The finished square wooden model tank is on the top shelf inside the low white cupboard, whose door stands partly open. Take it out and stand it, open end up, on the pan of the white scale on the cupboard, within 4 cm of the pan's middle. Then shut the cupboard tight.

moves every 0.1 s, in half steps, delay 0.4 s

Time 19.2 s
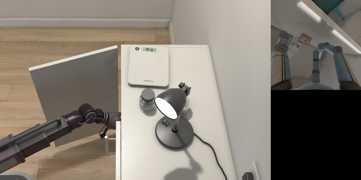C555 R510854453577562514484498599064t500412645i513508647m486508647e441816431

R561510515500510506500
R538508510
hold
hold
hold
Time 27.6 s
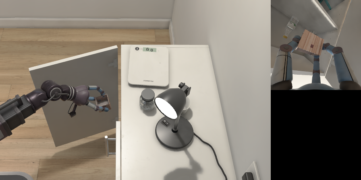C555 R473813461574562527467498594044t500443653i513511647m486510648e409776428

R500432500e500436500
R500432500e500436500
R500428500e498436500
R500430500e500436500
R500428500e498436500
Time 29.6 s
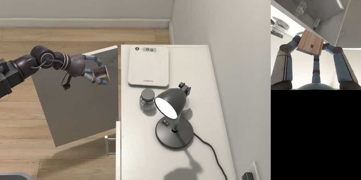C555 R473764461573563527467499594044t500443653i513511647m486510648e409726428

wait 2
R518500509500498500500
R535500518500496500500
R559500529500494500500
R578500536500490500500
R596498540500488500500
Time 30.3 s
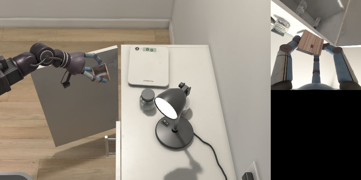C555 R473762461573563527467499594044t500443653i513511647m486510648e409723428

R612496547500484498500
R622496550500482498500
R626496552500482498500
R622504552498484504500
R614514549496486508500
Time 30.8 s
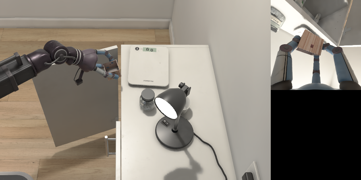C555 R486762467571563531462498592044t500443653i513511647m486510648e420723432

R596524544491488516500
R576532536491492518500
R553530526489496518500
R533526518491498516500
R518516511
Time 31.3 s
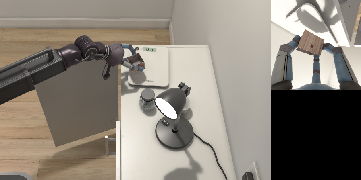C555 R509763477567564537452499588044t500443653i513511647m486510648e444723439

R508508504
hold
hold
hold
R500502500498500502500
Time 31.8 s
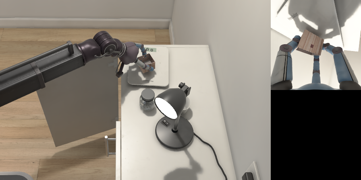C555 R518768481559573535450498586044t500443653i513511647m486510648e460723445

R500506500
R500508500498500504500
R500508502498500506500
R500508500498500506500
R500506500496500506500
R500508500
R500508500496500504500
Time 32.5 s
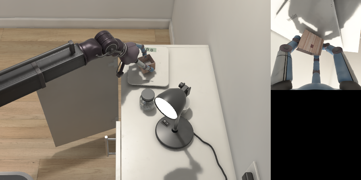C555 R518769481557574535450499586044t500443653i513511647m486510648e461723446

R500508502496500506500
R500508500
R500506502498500506500
R500508500498500506500
R502508500496500506500
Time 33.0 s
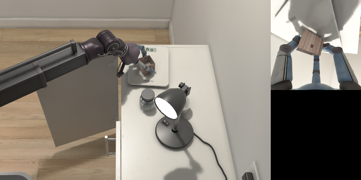C555 R518771481555577533450499586044t500443653i513511647m486510648e463723447

R500498500500500500500
hold
R500496500502500496500
hold
hold
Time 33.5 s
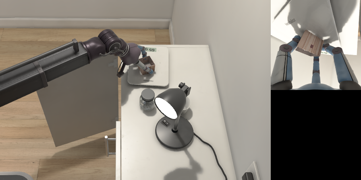C555 R517772481552579532450499586043t500444653i510512646m486510648e464723448

hold
Rt500490498i503502500m497502500
Rt500489498
Rt500489498i504500500m497501500
Rt500489497i505499499m496501499
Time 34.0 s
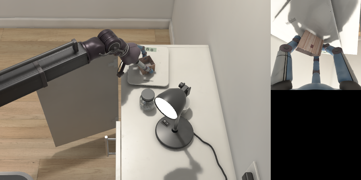C555 R518771481553578532450499586044t500444653i511512646m486510648e464723448

Rt500489497i505499500
Rt500490497i505500501
Rt500493498
Rt500495498m499500500
Rt500496499i501500500
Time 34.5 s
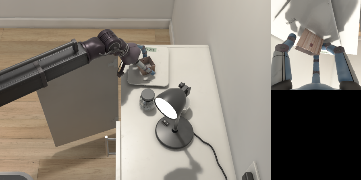C555 R518771481553578532450499586056t500431651i515512646m483511647e464723448

Rt500497499
Rt500498499
Rt500497499
hold
hold
R488492495504500494500t500498499
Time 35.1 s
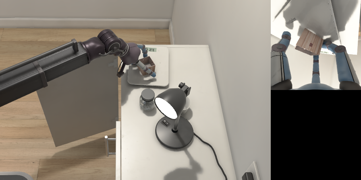C555 R518771481553578532450499586069t500418647i519512647m481512646e464723448

R476484489507500488500t500497499
R455470478511500480500
R437462471513500477500
R413464474513504477500
R392472487507508480500
R379486517501514488500
R378498542494518496500
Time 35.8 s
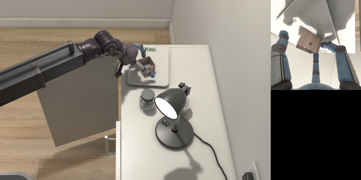C555 R515769480557575534450499586073t500412645i520512647m480512646e459723445

R381506565490522502500
R384512577488524503500
R384514583486524505500
R384514585486524505500
R384514585486524507500
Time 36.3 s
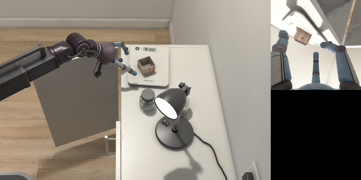C555 R496764479567567533454501589073t500412645i520512647m480512646e435723443

R382512583488524507500
R380512583488524507500
R380510581488524505500
R378510581488522505500
R378510579490522506500
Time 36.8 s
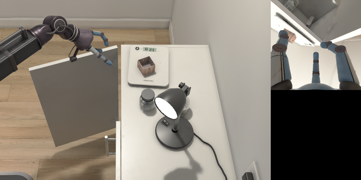C555 R474767494569571516469508595073t500412645i520512647m480512646e416723465

R380510575490522506500
R387508571490522506500
R399506563492518506500
R413504554494516506500
R432504543496512504500
